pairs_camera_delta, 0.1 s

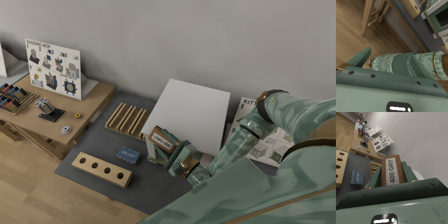R -24 96 585, -67 -57 48, 47 -82 -31, 51. L -352 592 461, 23 -20 95, 91 -30 -28, 110. Base. Head -30 51. Camera 1618, 0 -63 -78

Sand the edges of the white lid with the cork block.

R: position x=+53 y=+14 z=-10 rotation rx=+0.3 ry=-0.2 rz=+0.1 grip=-10 | L: position x=+0 y=-1 z=+0 rotation rx=-0.1 ry=+0.0 rz=+0.0 | base forward=+0 left=+0 turn_left=+0.0
